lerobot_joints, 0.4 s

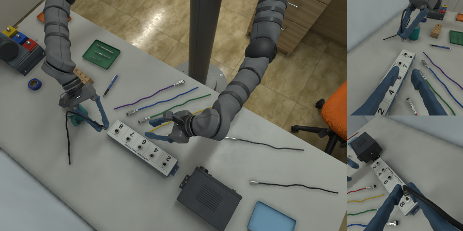R joints 65 56 -65 84 107 -58 6, 696 -302 155, 52 47 -72, 53 -83 -16, 13. L joints 63 0 -36 48 -128 92 81, 683 -110 173, 2 -80 -60, -99 8 -14, 30. Camera 869 40 897, -32 -11 -94, -18 98 -5
{"right_j1.pos": 64.9, "right_j2.pos": 56.1, "right_j3.pos": -65.4, "right_j4.pos": 84.0, "right_j5.pos": 107.4, "right_j6.pos": -58.3, "right_j7.pos": 6.0, "right_grip.pos": 11, "left_j1.pos": 62.8, "left_j2.pos": 0.2, "left_j3.pos": -36.4, "left_j4.pos": 48.3, "left_j5.pos": -127.5, "left_j6.pos": 91.5, "left_j7.pos": 81.0, "left_grip.pos": 25}

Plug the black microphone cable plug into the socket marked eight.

{"right_j1.pos": 61.5, "right_j2.pos": 55.4, "right_j3.pos": -71.7, "right_j4.pos": 100.3, "right_j5.pos": 61.8, "right_j6.pos": -59.1, "right_j7.pos": 56.7, "right_grip.pos": 0, "left_j1.pos": 62.8, "left_j2.pos": 0.2, "left_j3.pos": -36.4, "left_j4.pos": 48.4, "left_j5.pos": -127.6, "left_j6.pos": 91.5, "left_j7.pos": 81.1, "left_grip.pos": 25}
